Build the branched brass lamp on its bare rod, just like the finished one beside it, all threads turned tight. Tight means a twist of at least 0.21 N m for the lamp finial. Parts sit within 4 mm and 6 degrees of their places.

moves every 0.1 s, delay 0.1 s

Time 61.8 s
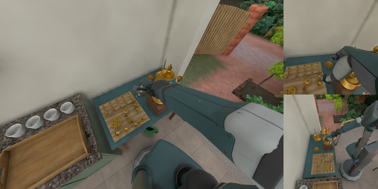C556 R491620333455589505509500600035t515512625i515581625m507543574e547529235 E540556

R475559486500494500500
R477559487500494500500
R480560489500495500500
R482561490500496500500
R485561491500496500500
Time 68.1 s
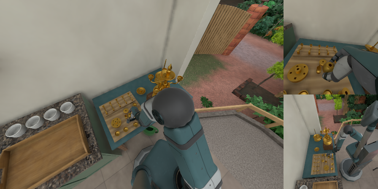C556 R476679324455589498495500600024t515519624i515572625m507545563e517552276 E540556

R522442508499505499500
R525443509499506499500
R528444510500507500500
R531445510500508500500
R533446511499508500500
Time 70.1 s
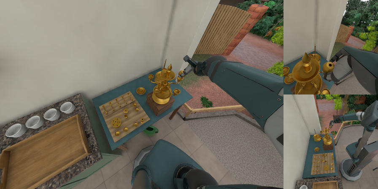C556 R567602360465589530567501574024t515520624i515572625m507545563e553529238 E540556

R546523530501508499500
R539520525501506500500
R530516519501504500500
R521511512500503499500
R512506507
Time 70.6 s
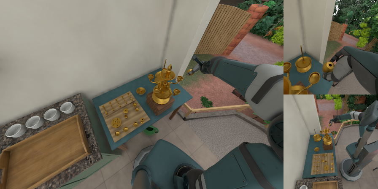C556 R583611372469589533573500568024t515520624i515572625m507545563e558533253 E540556

R506501502501501500500
R502500500
hold
hold
B502500497
Rt503518496 B506500490
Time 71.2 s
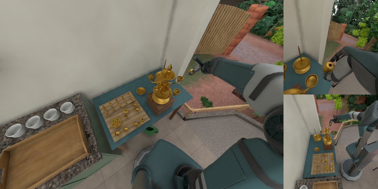C556 R585612373469589534574500567024t515520624i515572625m507545563e559533255 E540556

B512500478
R502500500 B519499467
B526499456
R502499500 B532499448
B536498440
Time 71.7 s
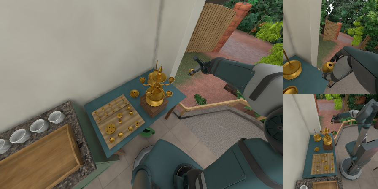C556 R586612373469589534574500567024t516520624i515572625m507545563e561533256 E540556

B540498432
R502499500 B543497428
B546497424
B546497423
R500499499500500500500 B546497423
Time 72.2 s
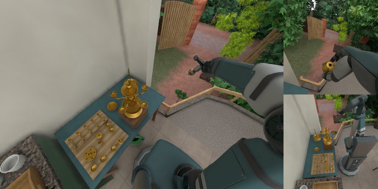C556 R586612373470589534574500567024t516520624i515572625m507545563e562534256 E540556

B545497423
B544497426
R501499499 B541497431
B537497438
B533498447
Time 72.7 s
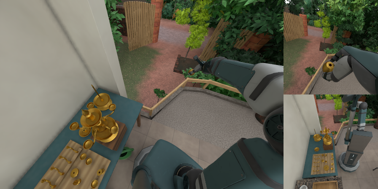C556 R586613373469589534574500567024t516520624i515572625m507545563e559534255 E540556

B528498457
R499499499 B521499465
B515499475
B508499487
R498498499
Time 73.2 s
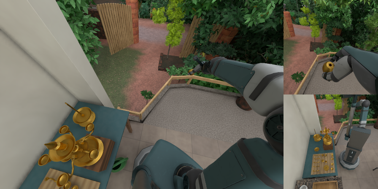C556 R586613373469589534574500567024t516520624i515572625m507545563e559534255 E540556

B501499505
B502499512
Rt500518496 B503499519
B504499526
B506499533
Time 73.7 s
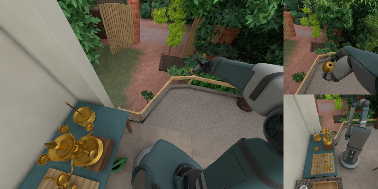C556 R585613373469589534574500567024t515520624i515572625m507545563e559534256 E540556

R499499500 B507500540
B508500547
B509500552
R499498499500500500500 B510500557
B510500563
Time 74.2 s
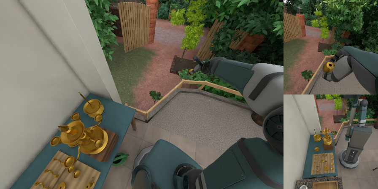C556 R585613373469589534574500567024t514520624i515572625m507545563e559534255 E540556

B511500568
R499499500t503518497 B512500572
B513500577
B514501581
B514501584
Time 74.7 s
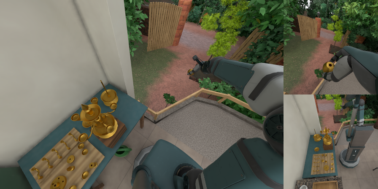C556 R585612373469589534574500567024t515520625i515572625m507545563e559534255 E540556

B514501585
B514501586
B515501587
B515501589
B515501589
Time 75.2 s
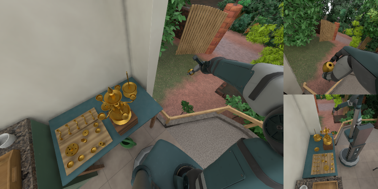C556 R585612373469589534574500567024t515520625i515572625m507545563e559534255 E540556

B515501588
B515501586
B514501584
B514501581
B513501578
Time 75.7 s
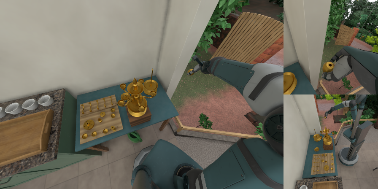C556 R585612373469589534574500567024t515520625i515572625m507545563e559534255 E540556

B513501574
B512501570
B511501565
B510501560
R500499499 B509500553
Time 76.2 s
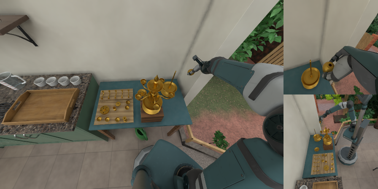C556 R585612373469589534574500567024t516520625i515572625m507545563e559534255 E540556

B508500547
B508500542
B507500535
B505500528
R501499499 B503500521
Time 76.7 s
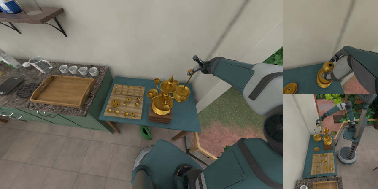C556 R585613373469589534574500567024t516520625i515572625m507545563e559534255 E540556

B502500514
R501499499 B502500507
hold
hold
hold
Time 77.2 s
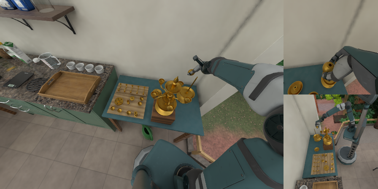C556 R586613373469589534574500567024t516520625i515572625m507545563e559534255 E540556

hold
hold
R504501502500501500500
R509504504
R517508509500502500500
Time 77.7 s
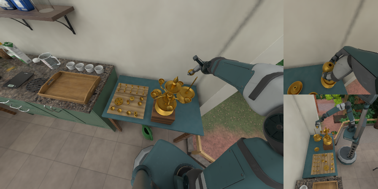C556 R587613374469589534575500566024t516520625i515572625m507545563e560534257 E540556

R525511513500504500500
R535516518500505500500
R542520521501506500500
R543522523501506500500
R542522522500505500500
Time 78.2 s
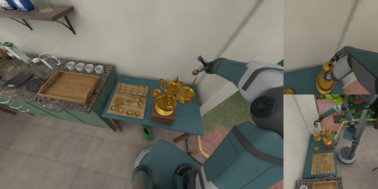C556 R601621382472589536579500561024t516520625i515572625m507545563e566540267 E540556

R535521517500504499500
R526520512501503499500
R515515506
R506511502t501518496
R502505499
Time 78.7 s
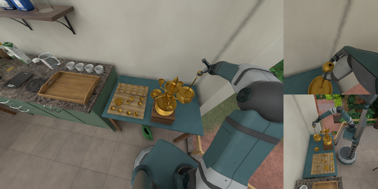C556 R617632390474589538583500556024t516520625i515572625m507545563e574550279 E540556

hold
hold
hold
hold
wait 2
R500500500500499499500
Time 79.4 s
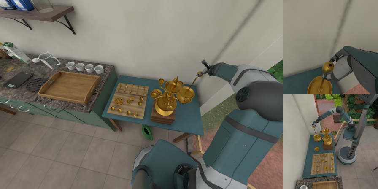C556 R617634390475589538583500556024t515520625i515572625m507545563e575550279 E540556

R499502501499497497500
R498506502499495495500
R498509502500494494500
R498512501500496496500
R499514500
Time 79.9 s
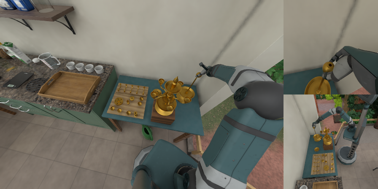C556 R617637391479591536578494562024t515520625i515572625m507545563e575552280 E540556

R500515500
R500517500
R500523499
R500530499
R501538500
